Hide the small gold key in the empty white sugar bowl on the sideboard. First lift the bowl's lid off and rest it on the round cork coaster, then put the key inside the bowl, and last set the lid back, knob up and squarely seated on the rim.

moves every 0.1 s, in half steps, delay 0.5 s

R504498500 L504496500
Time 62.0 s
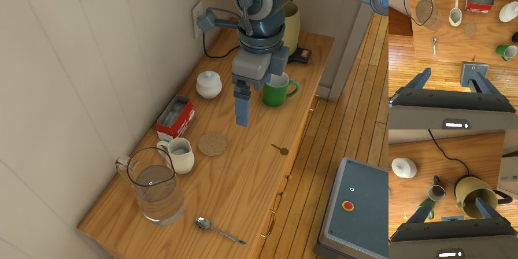C551 R549645482500600500546500589110e628622453 L523612350500600500546500589110e575491312

hold
L502496498
L503494492
L501492486502502502500
L500490480
L500490474502502502500
L499490468504502502500
L499488462504504502500
L498488456504504502500
L498490452504504502500
L499492448504506504500
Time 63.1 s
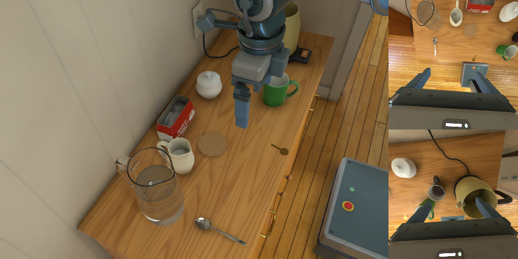C551 R549645482500600500546500589110e628623453 L523611348499600501546499589110e576492307

L499494446506506505500
L499498444505506507500
L501502444505506507500
L501508444505506507500
L501512446505508509500
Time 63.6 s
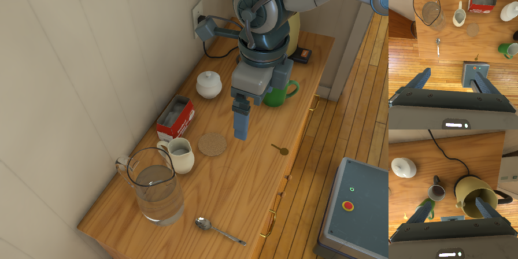C551 R549645482500600500546500589110e628623453 L522610339498600504549498587110e580498292

L501518450507508509500
L500524454507508511500
L502530460507506511500
L501536468507506511500
L500540476505506511500
